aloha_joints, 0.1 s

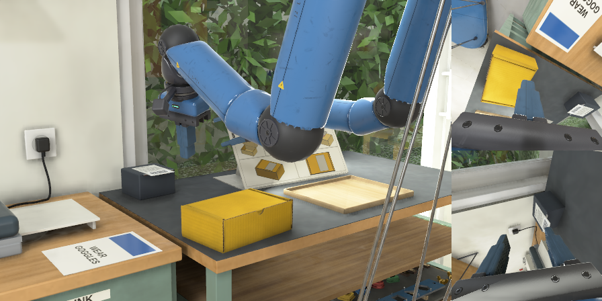R joints 20 10 80 -119 40 23, 676 -296 1051, 91 27 -31, -30 -9 -95, 60. L joints -15 12 108 12 -108 -69, 501 60 1073, 14 -24 -96, 99 4 13, 0. Torso joints 845. Base. Camera -197 870 1283, 58 -79 -19, -80 -59 -1
[-0.258, 0.206, 1.888, 0.207, -1.888, -1.203, 0.00, 0.345, 0.177, 1.389, -2.071, 0.696, 0.395, 0.64, 0.845, 0.000, 0.000, 0.000]

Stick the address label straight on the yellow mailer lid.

[-0.258, 0.205, 1.888, 0.207, -1.888, -1.203, 0.00, 0.345, 0.176, 1.391, -2.072, 0.696, 0.396, 0.64, 0.845, 0.003, -0.014, 0.107]
